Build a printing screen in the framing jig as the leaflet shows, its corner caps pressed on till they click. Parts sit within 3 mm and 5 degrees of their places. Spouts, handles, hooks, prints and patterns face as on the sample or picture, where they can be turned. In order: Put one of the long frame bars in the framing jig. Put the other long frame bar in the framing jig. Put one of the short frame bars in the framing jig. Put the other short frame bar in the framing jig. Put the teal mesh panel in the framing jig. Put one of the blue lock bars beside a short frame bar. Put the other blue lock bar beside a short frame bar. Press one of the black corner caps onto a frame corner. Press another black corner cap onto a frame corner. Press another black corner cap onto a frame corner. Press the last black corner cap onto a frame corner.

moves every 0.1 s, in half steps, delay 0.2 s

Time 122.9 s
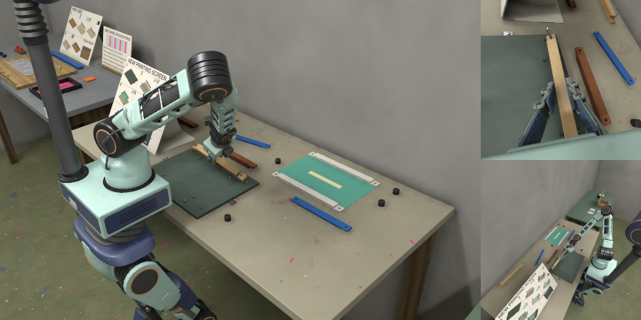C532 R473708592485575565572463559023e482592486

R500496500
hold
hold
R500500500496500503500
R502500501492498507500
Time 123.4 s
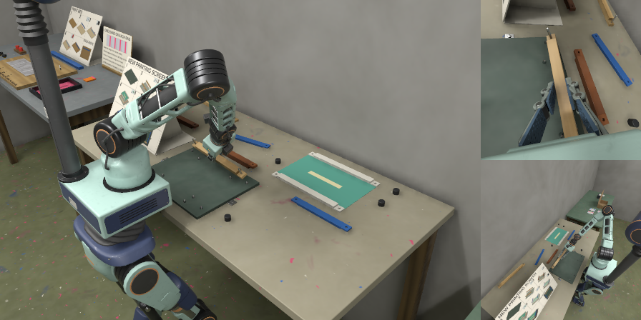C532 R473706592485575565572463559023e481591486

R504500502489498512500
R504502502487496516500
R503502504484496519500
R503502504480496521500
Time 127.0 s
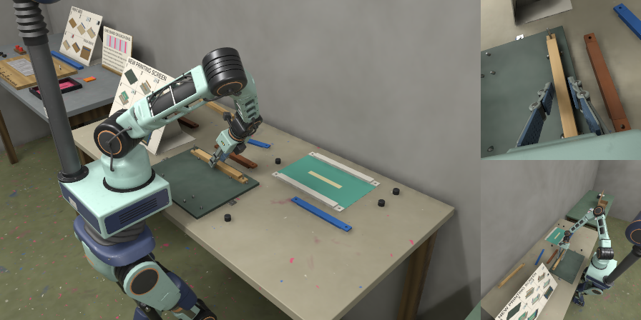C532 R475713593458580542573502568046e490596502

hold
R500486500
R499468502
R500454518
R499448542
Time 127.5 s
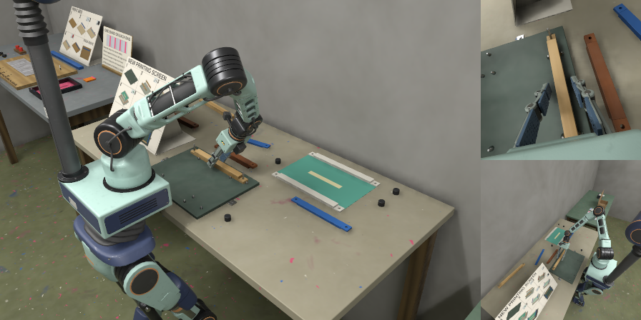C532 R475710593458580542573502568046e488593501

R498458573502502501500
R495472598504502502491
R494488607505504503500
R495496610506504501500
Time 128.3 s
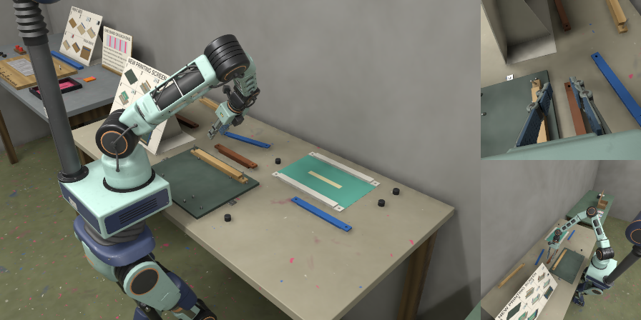C532 R473700629459579546575500566037e492595527

R497502611507506499500
R496502608505504498500
R498504609505504498500
R497504611507506499500
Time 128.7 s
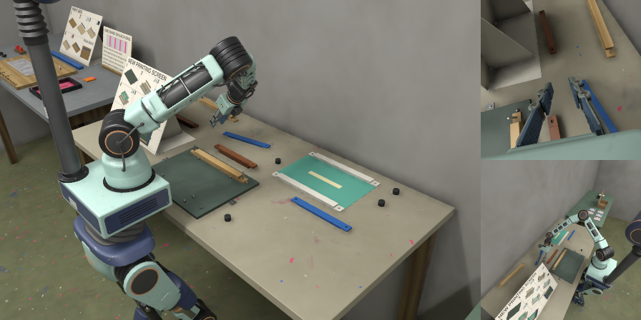C532 R472700653460576550577498564037e492603545

R498502609507506499500
R498502609507506499500
R497504611
R498504609505504498500
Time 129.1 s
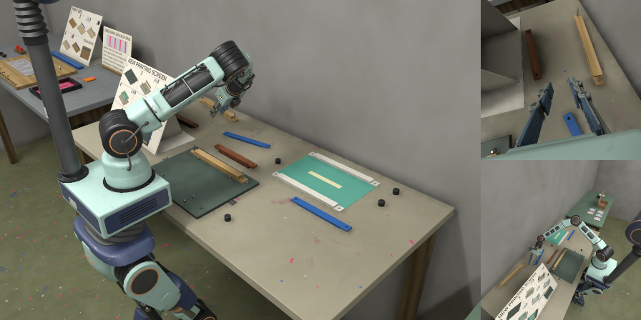C532 R472701677461574554579496562037e488612563

R499502603507506499500
R498502596
R498504582
R499508567503502499500
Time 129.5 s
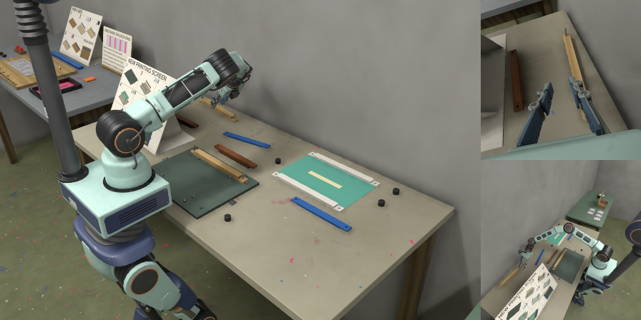C532 R471702700462573558580494560037e479624580

R501516546
R503524529
R502520514
hold
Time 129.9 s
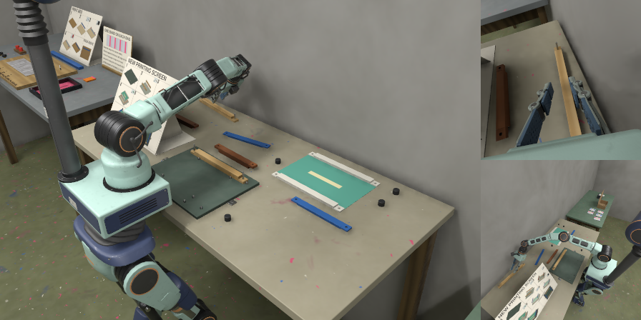C532 R470704713463572558580494559037e470635591

R502500501
hold
hold
R496512507
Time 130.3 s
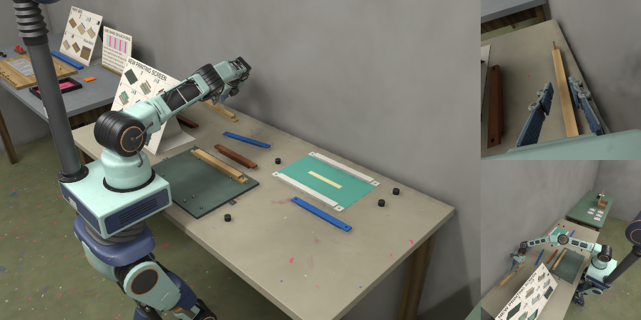C532 R471706714463572559581493559037e470636591

R494524512500502500500
R490534515
R493534514
R495530511
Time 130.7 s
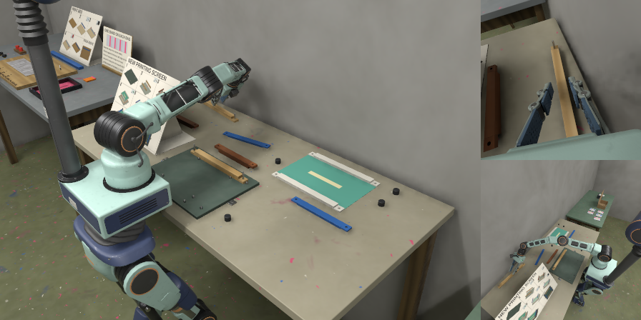C532 R470710716463572559581493558037e467641594

R496522507
R499512502
R500510500
hold
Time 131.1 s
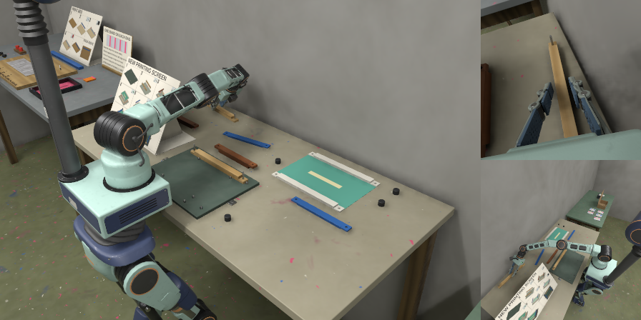C532 R469715717463572559581493558037e463646596

hold
R500500500501500498463
hold
R502500501500500500500
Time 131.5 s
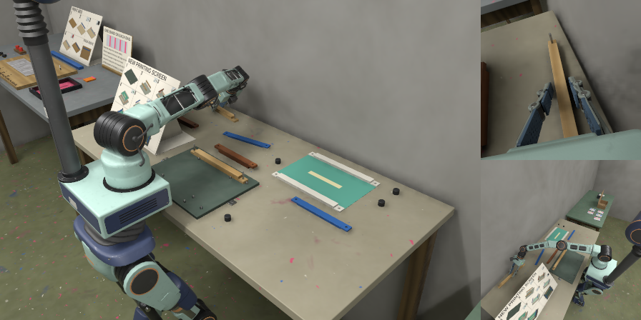C532 R469716718464572559581493558037e464647596

hold
hold
hold
hold
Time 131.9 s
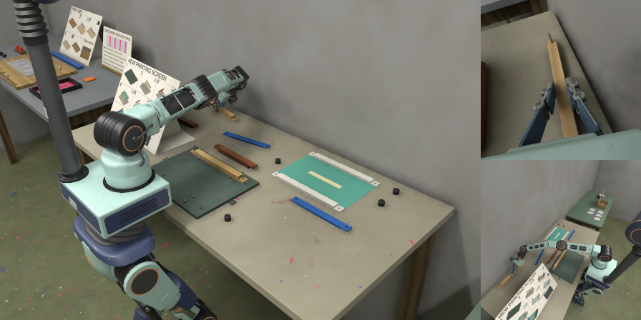C532 R469716718464572559581493558023e463647596

hold
R500484500
R500468500
R502444496500502500500
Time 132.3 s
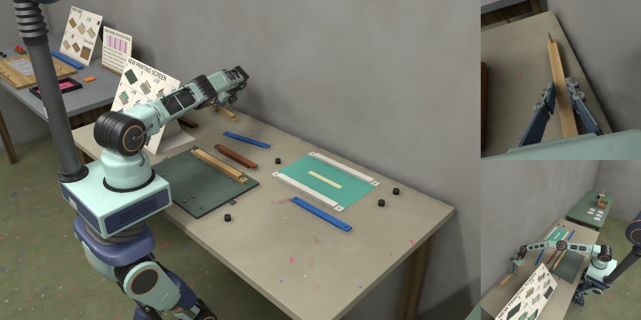C532 R469715718464572559581493558023e464646596

R499432493500504500500
R502432479500512500500
R503444463499518502500
R507454452499522502500
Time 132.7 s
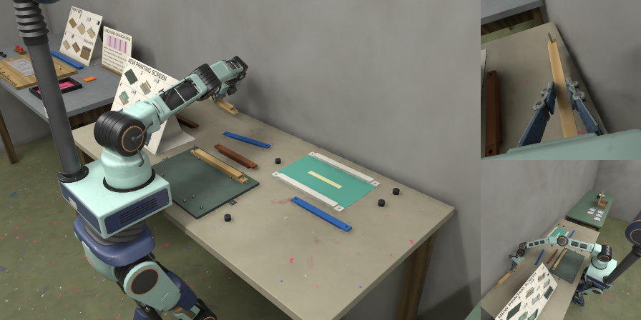C532 R469702716467572561584492554023e470631591

R506464445499528502500
R504476439499534502500
R506484436497534501500
R507488434497534501500
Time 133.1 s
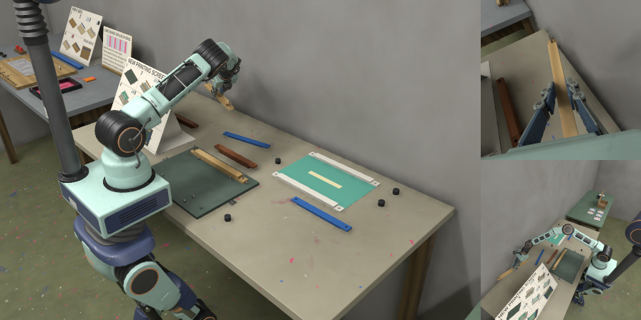C532 R471694704481571568594493534023e474608578

R508492432497536501500
R508494432497538501500
R509496435497536501500
R510496433497536501500
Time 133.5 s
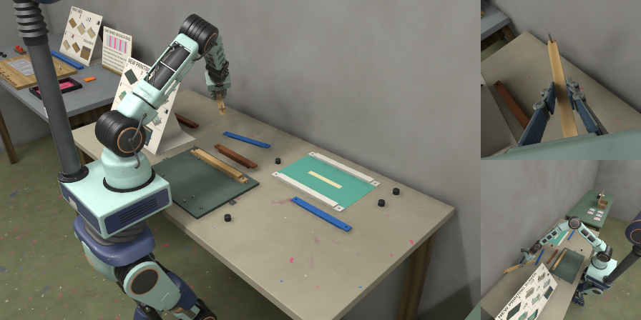C532 R473692690499571570600494507023e465588571

R510496433499536502500
R508498432499538502500
R508498432498538499500
R509498435498538499500
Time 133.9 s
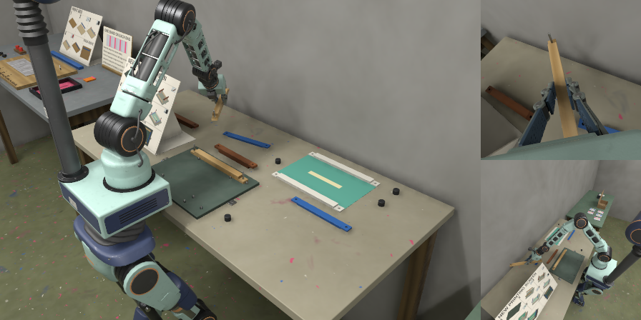C532 R475691675518571568598495480023e450576569

R509498435497538501500
R510500433497536501500
R508500432500538500500
R508500432500538500500
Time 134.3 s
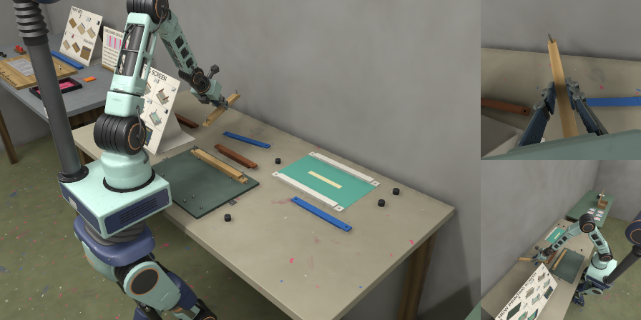C532 R477690660535572560588496453023e432570569

R508500432498538499500e436492498
R507502434498538499500e443494498
R507504434499536502500e446498499
R506502436499536502500e454498499
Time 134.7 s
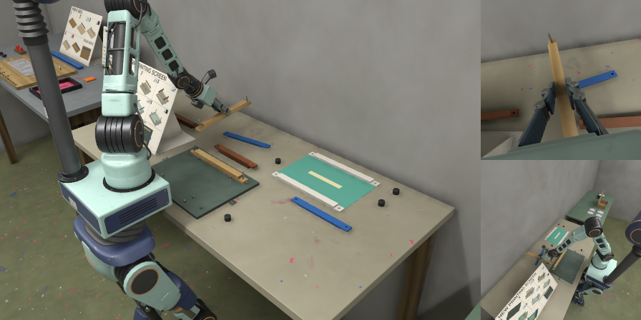C532 R479689645551571548571496430023e419567567

R506502436500536500500e463500497
R507504434498536499500e472500497
R507504434498536499500
R507504434500536500500
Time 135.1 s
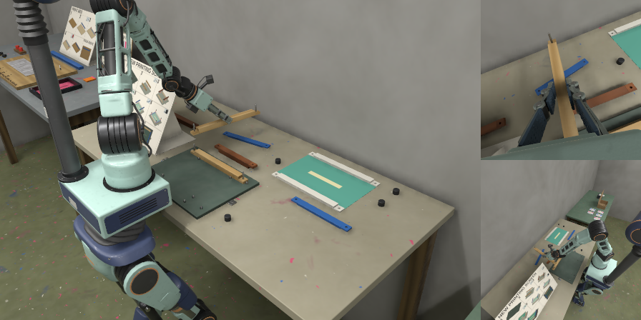C532 R481689630562571532549497413023e411566566

R507504434500536500500
R508502432500538500500
R508502432500538500500
R508504432500536500500
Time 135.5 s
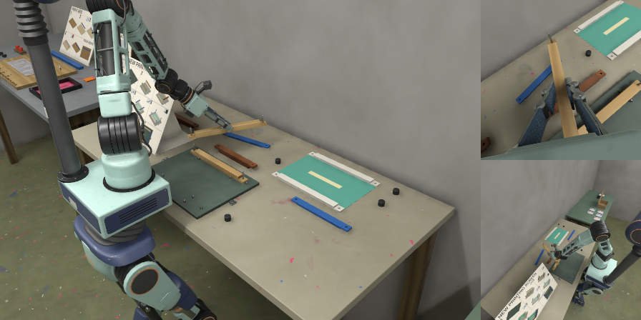C532 R483690615569571514523497403023e410566565

R509508430500534500500
R510512429502530501500
R510520437500520500500
R506528454500512500500
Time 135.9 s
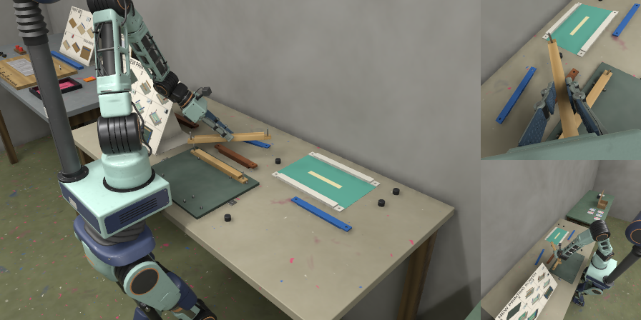C532 R485692600570571497497498400023e411565565

R501536476
R501534494
R500522500
hold
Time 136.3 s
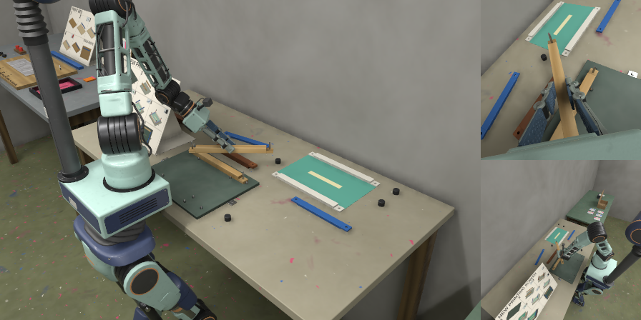C532 R485699593570571493492498400023e410569571

hold
hold
hold
B498503500
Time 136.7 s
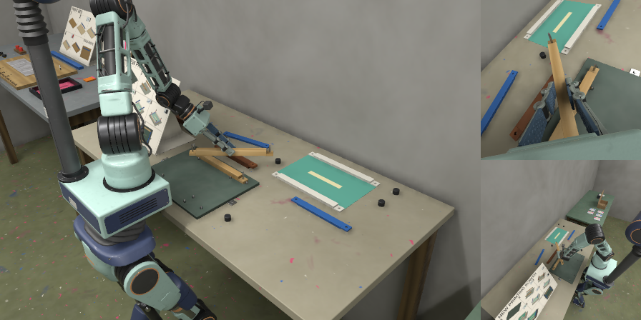C532 R485699593570571493492498400023e410570571

B494509500
B489515500
B485521500
B482526501
B479530501
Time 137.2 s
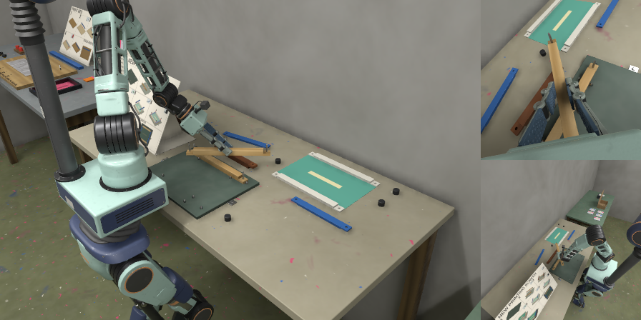C532 R480699594570571493492498400023e403570573

R498498499500502500500 B477532500
B476533500
B475535500
B475535501
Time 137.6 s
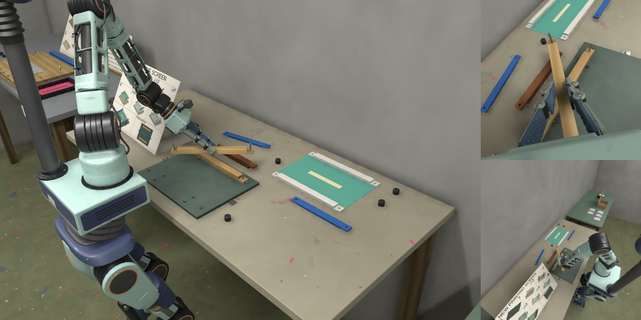C532 R464699598570571493491498400023e387570576

B476534501
B478532501
B480529500
B482526500
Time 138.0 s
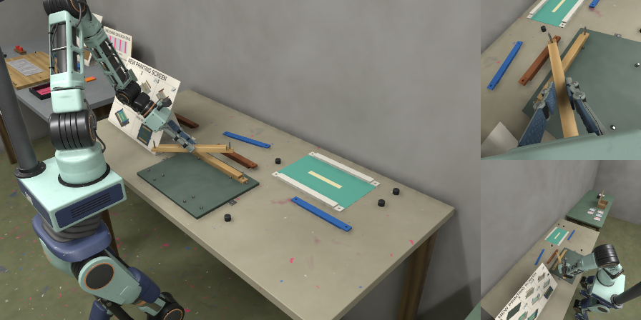C532 R446699602570571493492498400023e369570580

R500500500 B485520500
Re492504503 B489515500
B493509500
hold
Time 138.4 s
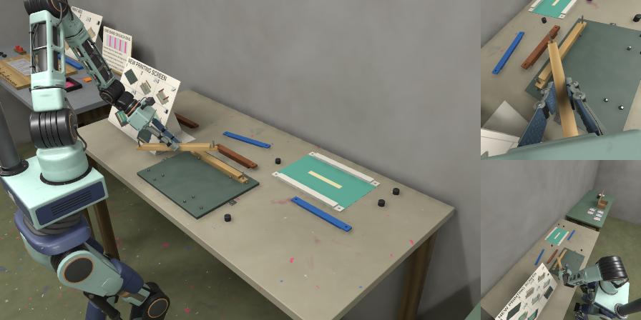C532 R433699604570571493492498400023e357570583

hold
hold
hold
hold
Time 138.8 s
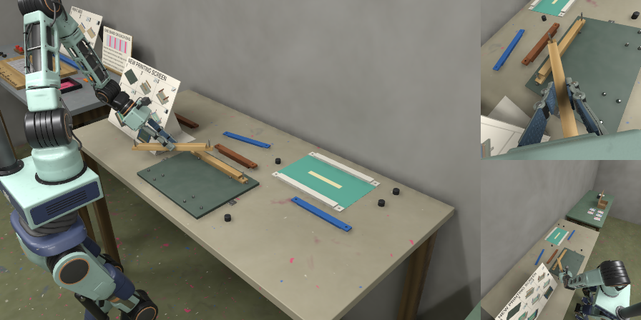C532 R432699605570571493492498400023e356570583

R503500486500502500500
R504500471500506500500
R504502457500514500500
R506502449500524500500
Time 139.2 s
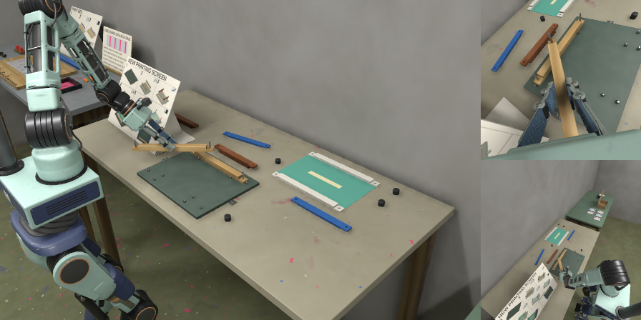C532 R432699602569572492490498401023e356570582

R508502441500532500500
R509502435500536500500
R509502430500538500500
R507502429500536500500
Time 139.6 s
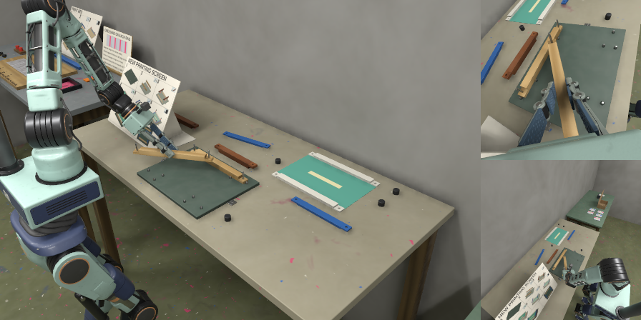C532 R434700589566572477468499405023e359569583

R506502431500536500500
R508502432501538498500
R508504437501536498500e520508510
R507506443500530500500
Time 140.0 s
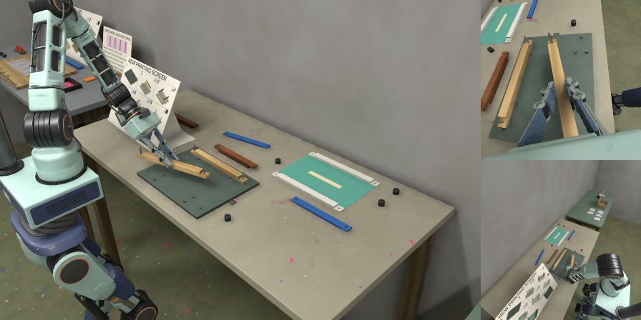C532 R435701574557572460443500418023e365570583

R504510453500526500500
R504516462498520499500
R503524477498514499500
R501530489500508500500
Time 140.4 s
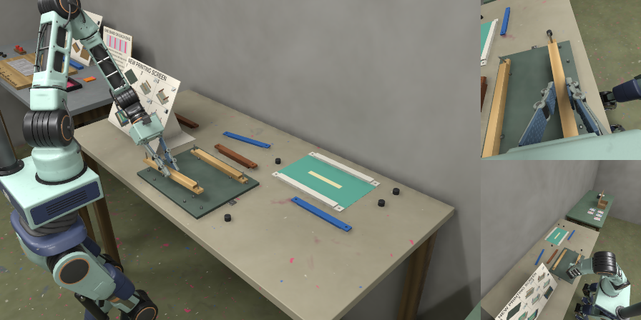C532 R436703563549571449428500431023e369572586

R499524497
R498514499
hold
hold
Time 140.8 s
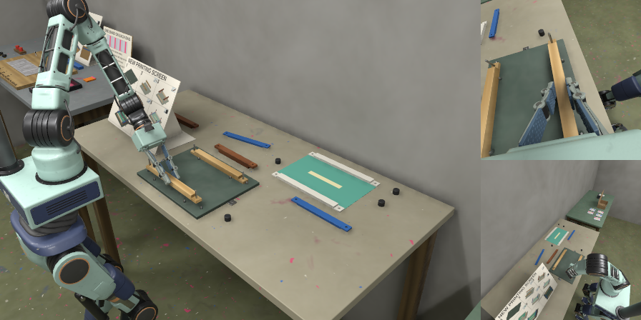C532 R437708562547571448425500433023e371577591

hold
R502500501
R502502501502500501500
R502506501
R503508499
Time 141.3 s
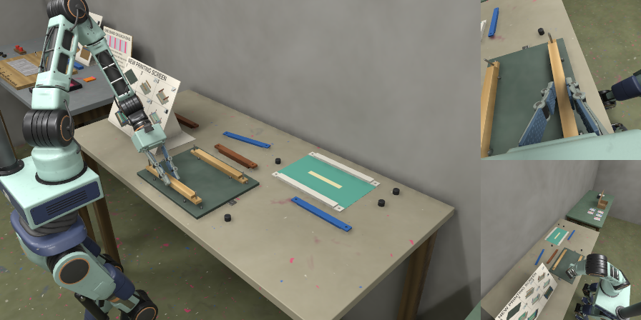C532 R437708562547571448426500433023e371577591

R502508501
R500508500
R498510499
R500510500
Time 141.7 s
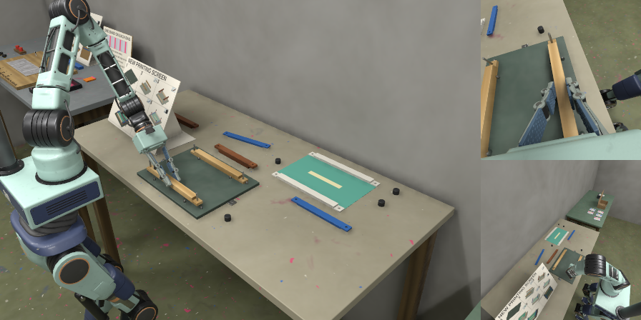C532 R437710562546572448426500433023e372578592

R500508500
R500508500
R500508500
hold
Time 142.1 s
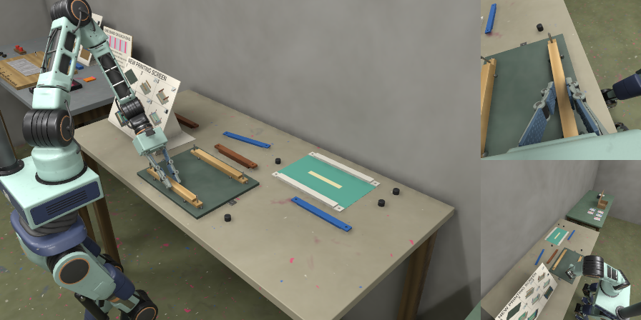C532 R437712562546572448426500433023e372580594

hold
R500502500500498500510
R500502500500498500509
hold
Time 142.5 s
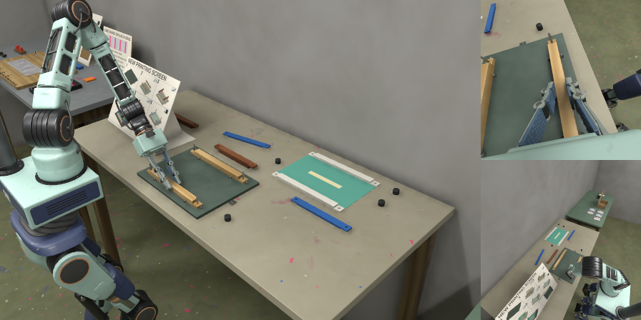C532 R437713562547572448426500433023e371581595

hold
hold
hold
hold
hold
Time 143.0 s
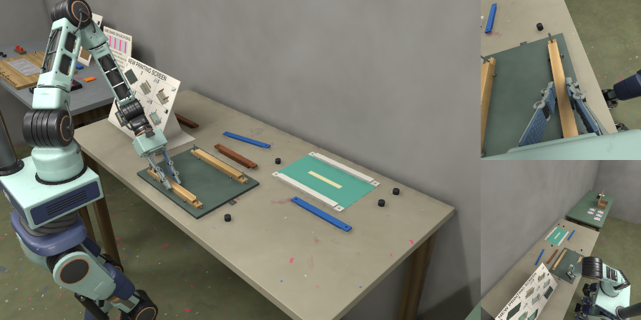C532 R437713562547572449426500433027e371581595

R500496500
R500480500
R503464504
R517452515502500501500e505460455
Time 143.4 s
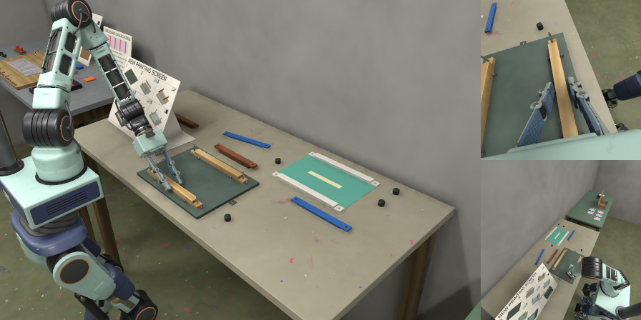C532 R437712562547572449426500433032e371579594

R534448534503500504500e515464454
R555460555504502505500
R570478570506500505518
R577492578508500506500
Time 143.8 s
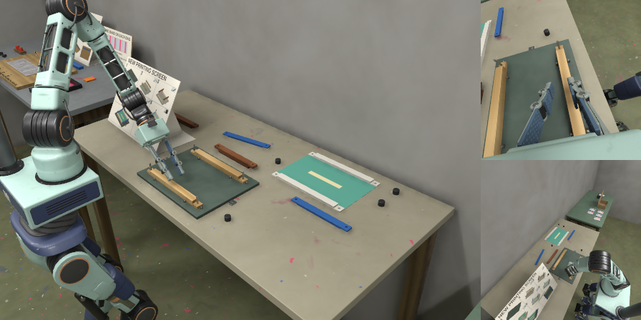C532 R442702567546574450426500433032e375572585

R577498578510500507500
R575502577510500507500e549526514
R575504577510498507500e551532515
R578504581510498507500e565532505
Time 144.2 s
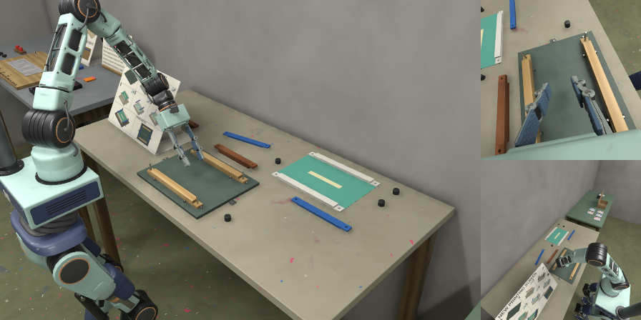C532 R458700583541579454425500433050e387576586

R577502578510498507500e578534493
R573502572509498505500e574536491
R567504566509500505500e571540489
R555504555507500504500e554540496
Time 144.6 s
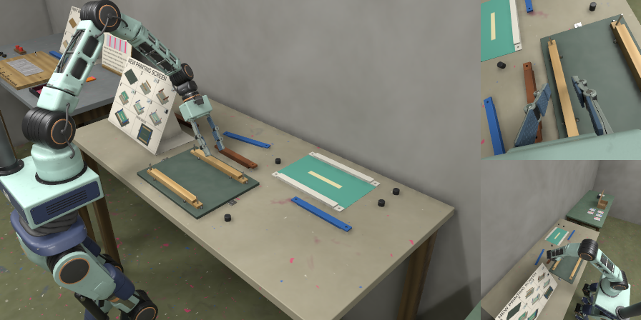C532 R475701600536584459426499433050e402584586

R544508545505498503500e543536500
R528516533e534530500
R518524518e524524501
R508518506
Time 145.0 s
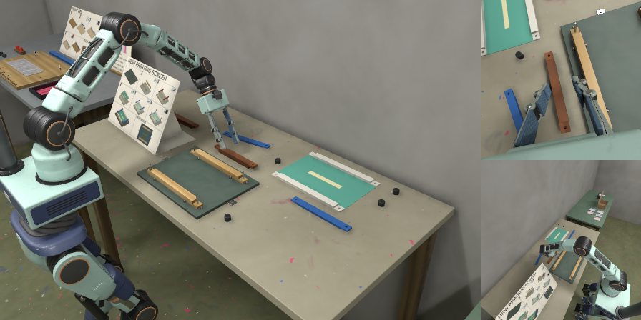C532 R486702611533586462426500433050e413593586

hold
hold
hold
R504512497
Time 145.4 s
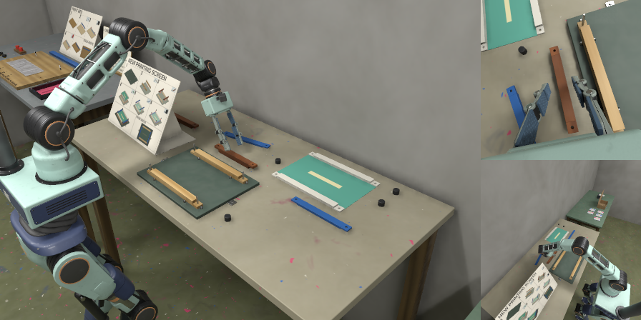C532 R488705613534586463426500433050e414594586

R505526494
R509534491503502499500
R506534492
R505528496500500500500
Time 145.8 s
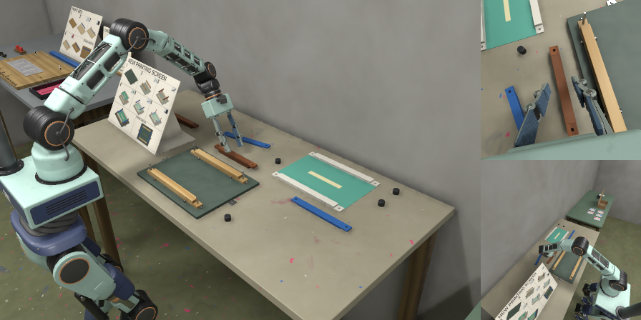C532 R488709612534586463426500433050e416597586

R504522497
R501514498
R501510498
R500504500
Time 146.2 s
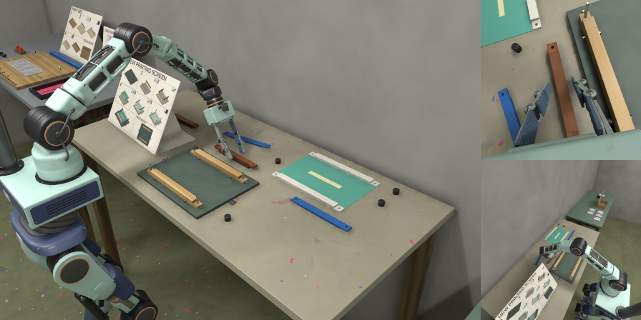C532 R490715611534586463426501433050e417599587

hold
R500500500500500500460
R500500500500500500460
R500500500500500500460
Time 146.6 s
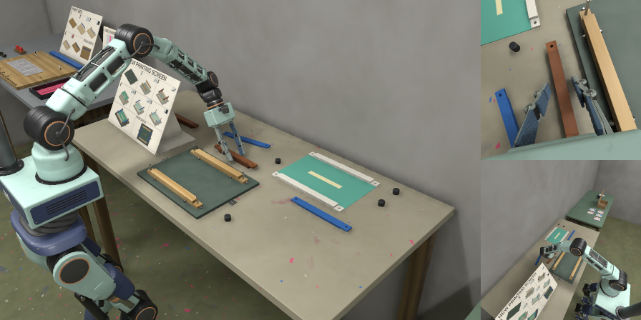C532 R489715611534586463426501433050e417600587

R500500500500500500460
hold
hold
hold
